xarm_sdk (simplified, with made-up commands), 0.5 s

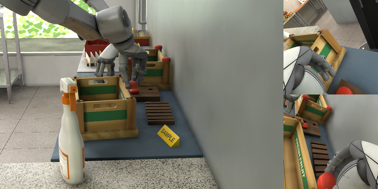R 514 -290 980, 1 0 -100, 75 66 1, 30, tips 15 28 134, 26 74 136, 7 74 135, -11 47 60. L 495 57 885, 0 0 -100, 67 74 0, 50, tips 13 -18 134, 26 -84 136, 7 -84 135, -11 -43 71. Base. Camera 229 -1401 1336, 26 91 -33, 96 -27 1
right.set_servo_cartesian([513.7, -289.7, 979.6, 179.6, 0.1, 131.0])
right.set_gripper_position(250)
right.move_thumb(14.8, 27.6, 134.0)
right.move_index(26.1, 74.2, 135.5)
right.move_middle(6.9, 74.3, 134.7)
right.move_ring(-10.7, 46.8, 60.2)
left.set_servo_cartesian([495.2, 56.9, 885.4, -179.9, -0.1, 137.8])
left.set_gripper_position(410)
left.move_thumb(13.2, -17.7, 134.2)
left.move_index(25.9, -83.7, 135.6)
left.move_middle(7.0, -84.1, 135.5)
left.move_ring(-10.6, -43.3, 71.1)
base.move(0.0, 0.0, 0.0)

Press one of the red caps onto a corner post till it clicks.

right.set_servo_cartesian([509.1, -299.0, 971.5, 179.9, -0.1, 130.6])
right.set_gripper_position(127)
right.move_thumb(18.8, 70.5, 115.0)
right.move_index(22.6, 50.0, 127.6)
right.move_middle(5.4, 54.1, 126.6)
right.move_ring(-10.6, 46.9, 60.2)
left.set_servo_cartesian([495.6, 57.1, 885.2, -179.8, 0.0, 137.8])
left.set_gripper_position(412)
left.move_thumb(13.4, -17.4, 134.3)
left.move_index(25.9, -83.8, 135.6)
left.move_middle(6.9, -83.4, 135.4)
